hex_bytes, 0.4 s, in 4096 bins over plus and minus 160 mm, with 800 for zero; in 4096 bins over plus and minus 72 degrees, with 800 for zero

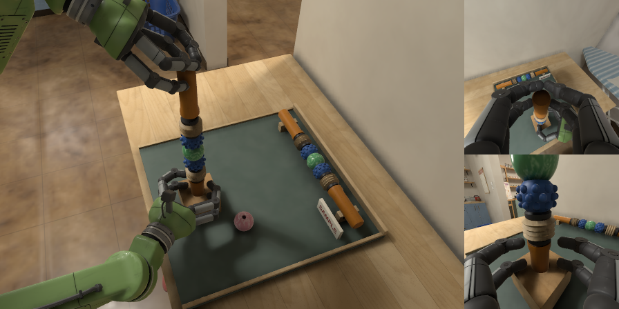R -65 643 470, 42 14 90, 91 0 -42, 46, tips 18 -31 130, 18 31 131, -18 31 130, -18 -31 131. L -63 340 465, 80 60 -6, -8 1 -100, 0, tips 18 10 142, 18 -5 140, -18 -20 146, -18 20 146. Base. Camera 731, 1 76 65, 100 -1 0

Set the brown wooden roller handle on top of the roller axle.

800800800800800800A348008008008008008008008008008008008007EA7F6811800800800FFF8008058148007EA80F8007E780C80080D80C800800800
